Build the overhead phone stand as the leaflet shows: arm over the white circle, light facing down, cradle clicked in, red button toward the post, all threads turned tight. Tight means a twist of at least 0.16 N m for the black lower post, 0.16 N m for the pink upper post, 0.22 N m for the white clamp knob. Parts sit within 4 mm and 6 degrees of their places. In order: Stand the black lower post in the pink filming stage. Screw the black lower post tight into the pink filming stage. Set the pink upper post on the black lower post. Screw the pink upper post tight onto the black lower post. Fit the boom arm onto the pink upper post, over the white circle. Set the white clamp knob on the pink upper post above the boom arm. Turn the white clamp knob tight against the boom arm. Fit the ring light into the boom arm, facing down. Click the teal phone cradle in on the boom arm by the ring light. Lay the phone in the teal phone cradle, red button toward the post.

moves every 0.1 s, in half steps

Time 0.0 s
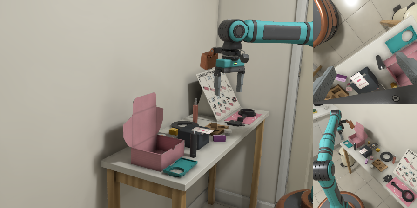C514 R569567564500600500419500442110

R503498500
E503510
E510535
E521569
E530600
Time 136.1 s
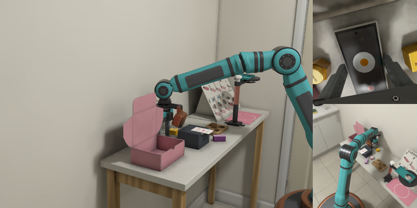C514 R510636637500600500553500585066

R502466499500502500490
R503432498500510500500
R504398500500518500500
R507364503501526502500
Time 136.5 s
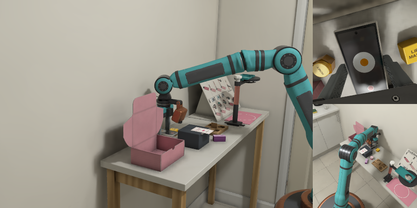C514 R510629637501600500556500583066

R514342507501532502500
R529332516500536500500
R544332526500540500500
R566340538500542500500
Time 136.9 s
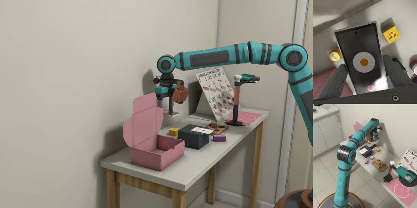C514 R513604639500600500570500571066

R582352548500542500500
R601368558500542500500
R613384567500540500500
R626402574500540500500
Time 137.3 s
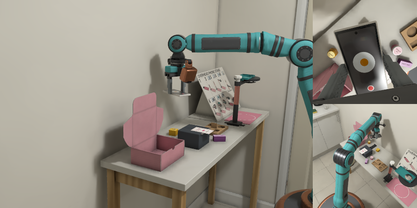C514 R527582647500600500585500553066

R635414579500538500500
R640422582500538500500
R640428583500536500500
R640432585502536501500
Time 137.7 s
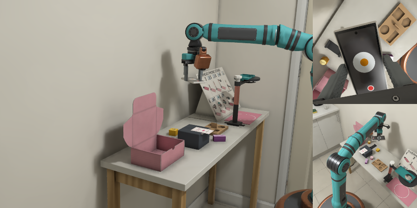C514 R548569660500600499594500534066

R640436589503536499500
R641442593502536499500
R640450599500536498500
R636460604500536500500
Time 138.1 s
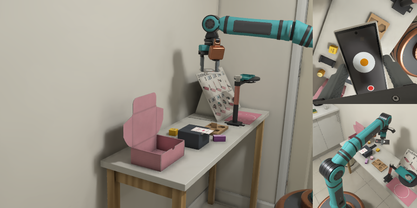C514 R568561672500600500599500517066

R636468609500538500500
R634478613502538500500
R631486618502538498500
R627496623502536498500
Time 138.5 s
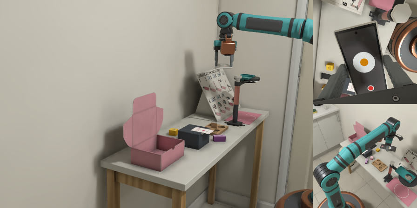C514 R591556692499600500600501494066

R624504626500536498500
R621512629500536500500
R621518630502538500500
R620528630502538500500
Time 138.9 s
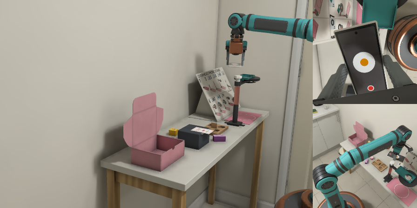C514 R608557710499600499597500476066

R615538624501538498500
R600552610501538497500
R582562588501534497500
R554560557502526499500
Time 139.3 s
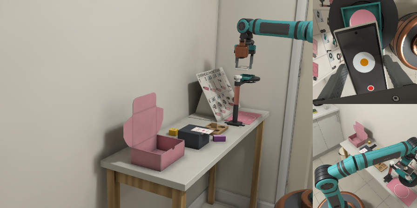C514 R627565730500600499589500454066

R529550530502516499500
R511532512
R502516503
hold
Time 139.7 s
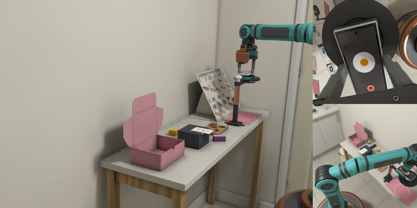C514 R631572734500600500585500448066

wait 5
R501498497
hold
hold
R499502498
